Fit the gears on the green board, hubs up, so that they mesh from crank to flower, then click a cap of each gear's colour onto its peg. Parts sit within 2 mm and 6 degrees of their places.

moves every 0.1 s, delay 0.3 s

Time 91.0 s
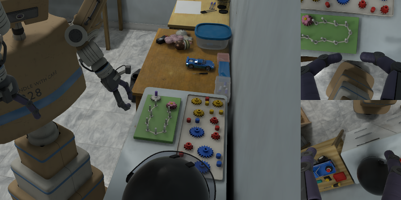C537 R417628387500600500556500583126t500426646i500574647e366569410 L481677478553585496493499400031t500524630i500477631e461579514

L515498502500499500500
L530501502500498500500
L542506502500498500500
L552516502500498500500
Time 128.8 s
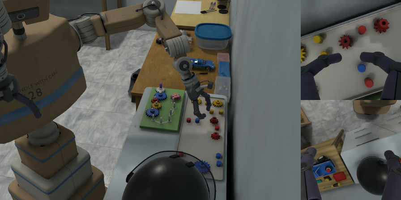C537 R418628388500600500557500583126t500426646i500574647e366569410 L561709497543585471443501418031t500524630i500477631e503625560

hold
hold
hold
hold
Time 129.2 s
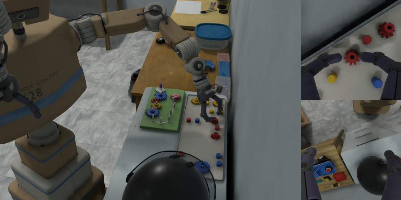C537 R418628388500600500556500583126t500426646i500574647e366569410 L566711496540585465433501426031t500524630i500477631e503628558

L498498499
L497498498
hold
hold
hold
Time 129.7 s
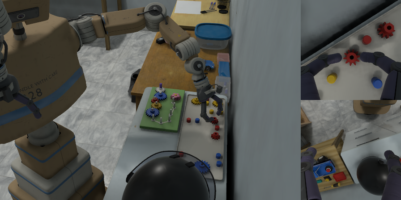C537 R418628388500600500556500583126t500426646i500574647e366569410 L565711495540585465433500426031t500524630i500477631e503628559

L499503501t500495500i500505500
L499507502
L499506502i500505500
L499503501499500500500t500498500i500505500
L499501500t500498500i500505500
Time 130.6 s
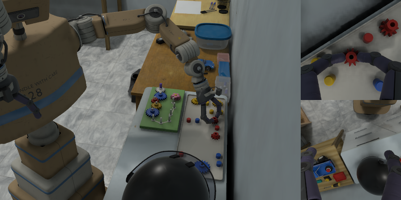C537 R418628388500600500556500583126t500426646i500574647e366569410 L566714496539584464433500426017t500518630i500484631e504630559

Lt500494496i500512493
hold
Lt500494498i500511495
L498498500
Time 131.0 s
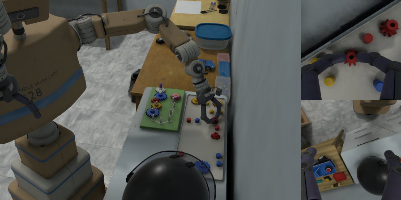C537 R418628388500600500556500583126t500426646i500574647e366569410 L566714496539584464433500426015t500517629i500486630e504630558

L497497500
L492492500500501500500t500495498i500509496
L484484501500502500500t500497499i500506498
L470476501500505500500t500498499i500505498
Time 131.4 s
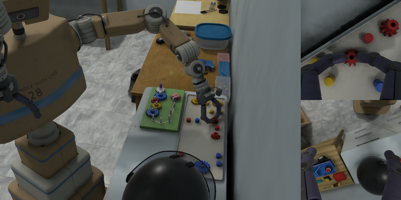C537 R418628388500600500556500583126t500426646i500574647e366569410 L566714496539585464433500426014t500517629i500486629e504630558

L457471500500508500500
L447472499500510500500t500497499i500507497
L443478499501511501500t500496499i500508496
L443487500501511501500t500495498i500509495
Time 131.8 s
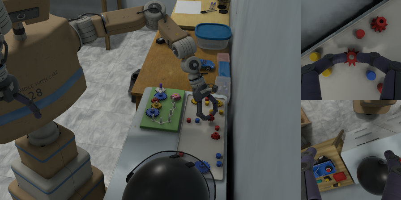C537 R418628388500600500556500583126t500426646i500574647e366569410 L557707496538584462429500429014t500517629i500486630e501625567

L442493499500511501500t500494497i500510494
L443498499500511501500t500493497i500511494
L441501500500511501500
L444503500500510501500t500492497i500512494
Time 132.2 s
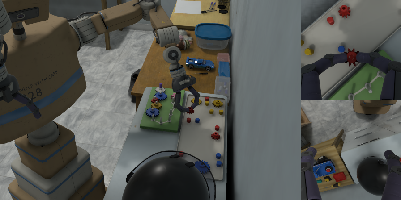C537 R418628388500600500557500583126t500426646i500574647e367569410 L534700496532584457420500441014t500517629i500487630e497623577

L450504499500509501500t500493497
L463503499500507500500
L477502499500505500500t500496498i500509495
L489501500t500498499i500506497
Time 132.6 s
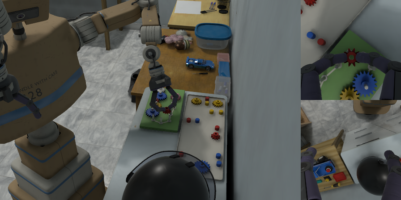C537 R418628388500600500556500583126t500426646i500574647e367569410 L511701495525584453412500453013t500516629i500486630e496624580

L496499500
hold
Lt500497499
L499499500
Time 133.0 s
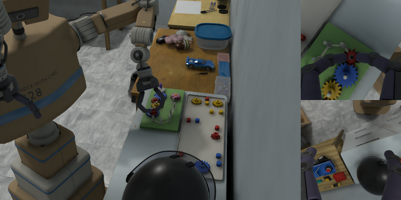C537 R418628388500600500556500583126t500426646i500574647e367569410 L503702495522584451409500458014t500517629i500486631e496624580

L499500500500496500500
L499501501500492500500
L499502501500491500500
L499504500501492500500
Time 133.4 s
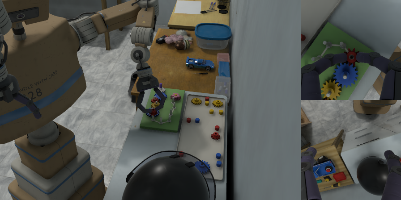C537 R418628388500600500556500583126t500426646i500574647e367569410 L502702495522584451409500458014t500517630i500486631e496624580

L499504500501493500500
L498504500500495500500
L498505500
L499505500
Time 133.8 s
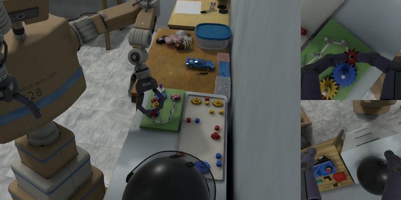C537 R418628388500600500556500583126t500426646i500574647e367569410 L503704495527585454414500448014t500517630i500486630e498623576

L499504500
L499504500
L499505500
L499505501
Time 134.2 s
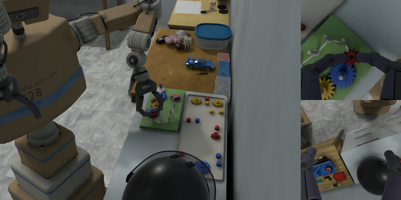C537 R418628388500600500556500583126t500426646i500574647e367569410 L503707495529585456417500444014t500517630i500486630e499625574

L499505501
L499504500
L499503500
L499502500
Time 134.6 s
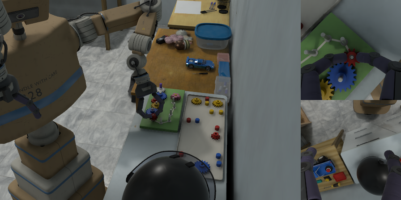C537 R418628388500600500556500583126t500426646i500574647e367569410 L503709496529585456417500444014t500517630i500487630e499626574

L499501500
hold
Lt500496499i500507497
Lt500495499i500508496
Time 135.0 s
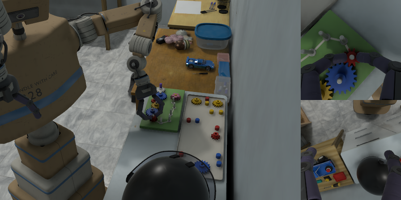C537 R418628388500600500556500583126t500426646i500574647e367569410 L503711496529585456417500444014t500517630i500487630e499627573

Lt500497499i500506497
L499498500t500499500i500501500
Lt500502500i500499500
Lt500504500i500496500
L499498500t500507501i500492500
L499496500t500508500i500490500
L499493500i500493500
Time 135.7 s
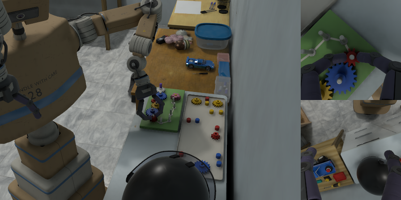C537 R418628388500600500556500583126t500426646i500574647e367569410 L503711496529585456417500444018t500519630i500485631e499627573

L500487501t500501500i500497500
L504483504500498500500t500498500
L514480510500495499500
L524482517500493499500
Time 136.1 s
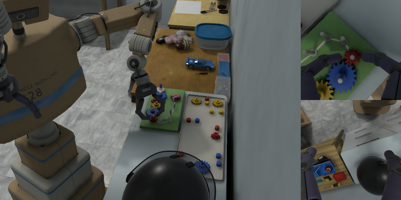C537 R418628388500600500556500583126t500426646i500574647e367569410 L503709496529585456417500445034t500527630i500476631e499627574

L536489525500490500500
L544495531500488500500
L546498533501487500500
L547500533501487500500
